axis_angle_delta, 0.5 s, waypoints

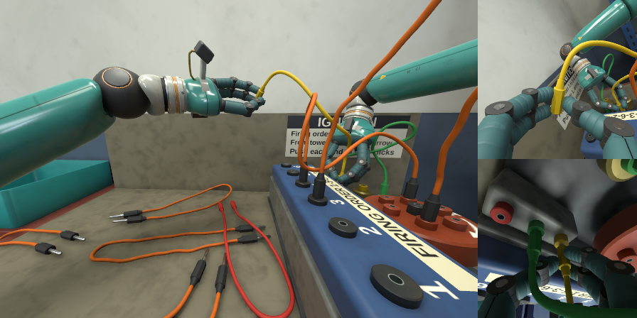R 545 -272 943, -31 42 -86, -83 -56 3, 2, tips 0 -6 144, 12 15 146, -12 13 148. L 559 -69 1120, 38 -92 4, -74 -33 -58, 8, tips 0 13 145, 12 -11 147, -12 -13 146. Base. Head -4 13. Camera 200 -7 1072, 97 -7 -23, -7 -100 0

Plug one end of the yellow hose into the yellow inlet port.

right position: -0.1 0.7 -0.3; rotation: 0.94 0.28 0.19 0.6; gripper: 0.0; thumb: 0.0 0.8 -0.4; index: 0.0 -0.7 -0.1; middle: 0.0 -0.1 0.0
left position: 0.0 0.0 0.0; rotation: -0.68 0.50 -0.54 0.1; gripper: 0.0; thumb: 0.0 -1.0 -0.4; index: 0.0 0.9 -0.4; middle: 0.0 0.8 -0.3
base: 0.0 0.0 0.0
